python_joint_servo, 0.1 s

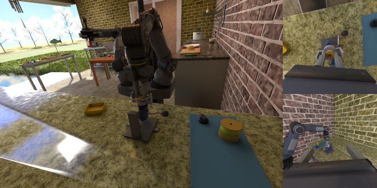R joints -6 -40 -20 118 49 67 96, 283 -216 391, 62 78 -9, 79 -62 4, 110. L joints -37 43 -54 69 14 80 156, 549 206 146, 0 0 -100, 25 97 0, 28. Torso joints 575. Base. Camera 967 417 385, -80 -40 -45, -40 91 -11
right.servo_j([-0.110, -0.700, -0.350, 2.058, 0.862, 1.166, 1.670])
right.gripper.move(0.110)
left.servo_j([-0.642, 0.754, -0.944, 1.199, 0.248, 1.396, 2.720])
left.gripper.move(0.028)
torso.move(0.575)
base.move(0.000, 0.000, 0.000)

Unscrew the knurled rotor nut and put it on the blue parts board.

left.servo_j([-0.648, 0.740, -0.950, 1.153, 0.239, 1.451, 2.728])
left.gripper.move(0.000)
